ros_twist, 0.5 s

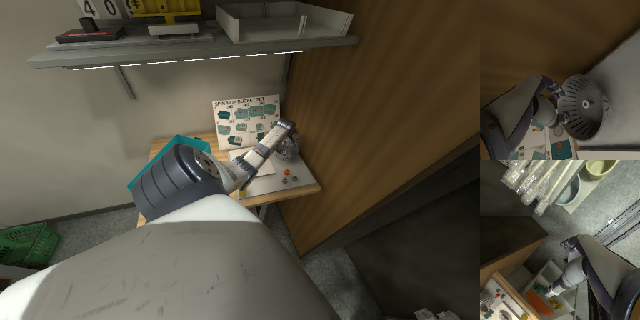R 304 -328 214, 33 86 -40, 19 -47 -86, 96, tips 15 -12 123, 21 106 124, 4 106 125, -13 107 122, -28 104 102. L 653 545 119, 4 40 -92, -100 9 -1, 37, tips 15 -21 124, 24 -73 125, 7 -73 126, -10 -41 66, -21 -39 60. Base. Head 62 49. Camera 87 69 752, 31 58 -76, 88 -47 0

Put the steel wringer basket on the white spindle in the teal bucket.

right_twist: {linear: {x: 0.000, y: 0.000, z: 0.000}, angular: {x: 0.00, y: 0.00, z: 0.00}}
right_gripper: {position: 0.096}
right_thumb: {thumb_x: 0.000, thumb_y: 0.000, thumb_z: 0.000}
right_index: {index_x: 0.000, index_y: 0.000, index_z: 0.000}
right_middle: {middle_x: 0.000, middle_y: 0.000, middle_z: 0.000}
right_ring: {ring_x: 0.000, ring_y: 0.000, ring_z: 0.000}
right_little: {little_x: 0.000, little_y: 0.000, little_z: 0.000}
left_twist: {linear: {x: -0.006, y: -0.011, z: -0.123}, angular: {x: 0.02, y: 0.02, z: 0.02}}
left_gripper: {position: 0.037}
left_thumb: {thumb_x: 0.000, thumb_y: 0.000, thumb_z: 0.000}
left_index: {index_x: 0.000, index_y: 0.000, index_z: 0.000}
left_middle: {middle_x: 0.000, middle_y: 0.000, middle_z: 0.000}
left_ring: {ring_x: 0.000, ring_y: 0.000, ring_z: 0.000}
left_little: {little_x: 0.000, little_y: 0.000, little_z: 0.000}
cmd_vel: {linear: {x: 0.000, y: 0.000}, angular: {z: 0.000}}
head: {pan: 0.00, tilt: 0.00}
